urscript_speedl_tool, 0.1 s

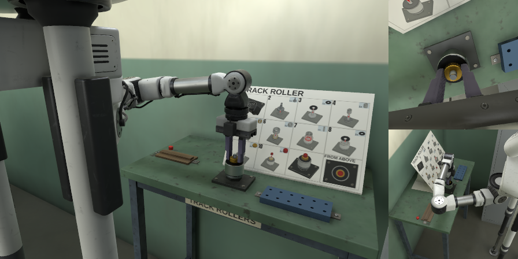R 123 304 733, 1 100 0, 78 -1 -62, 28. Base. Camera 387, 0 29 96, 100 0 0

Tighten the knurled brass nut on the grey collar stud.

speedl(in_tool([0.000, 0.000, 0.000, 0.00, 0.00, 0.00]), a=5)
rq_move(157)
set_base([0.000, 0.000, 0.00])
